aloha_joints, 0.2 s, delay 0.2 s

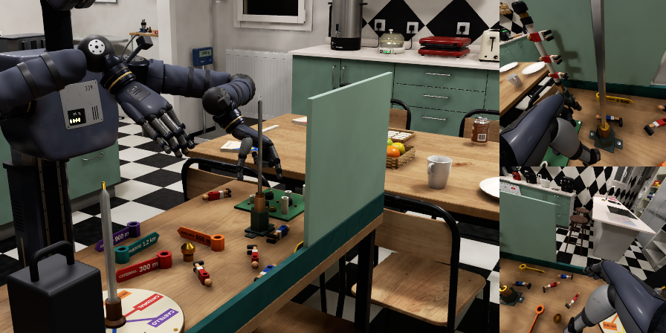R joints 95 49 -72 111 -109 78 -99, 561 -130 291, 6 40 -92, 99 -17 0, 96, tips 15 -12 123, 21 106 124, 4 106 125, -13 107 122, -28 104 102. L joints 75 49 -79 119 40 -86 115, 567 176 133, 26 -32 -91, -77 -63 0, 56, tips 17 0 125, 14 -99 125, 6 -43 74, -10 -40 66, -22 -40 59. Torso joints 657. Base. Camera 1373 -966 600, -56 77 -30, 81 59 0
[1.315, 0.859, -1.370, 2.071, 0.691, -1.501, 2.015, 0.58, 0.017, 0.000, 0.125, 0.014, -0.099, 0.125, 0.006, -0.043, 0.074, -0.010, -0.040, 0.066, -0.022, -0.040, 0.059, 1.655, 0.851, -1.263, 1.944, -1.904, 1.356, -1.729, 1.00, 0.015, -0.012, 0.123, 0.021, 0.106, 0.124, 0.004, 0.106, 0.125, -0.013, 0.107, 0.122, -0.028, 0.104, 0.102, 0.657, 0.000, 0.000, 0.000]

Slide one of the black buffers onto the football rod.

[1.315, 0.858, -1.371, 2.071, 0.691, -1.501, 2.015, 0.74, 0.015, 0.013, 0.123, 0.015, -0.105, 0.124, 0.006, -0.043, 0.073, -0.010, -0.041, 0.065, -0.021, -0.039, 0.059, 1.655, 0.851, -1.263, 1.943, -1.904, 1.356, -1.729, 1.00, 0.015, -0.012, 0.123, 0.021, 0.106, 0.124, 0.004, 0.106, 0.125, -0.013, 0.107, 0.122, -0.028, 0.104, 0.102, 0.657, 0.000, 0.000, 0.000]
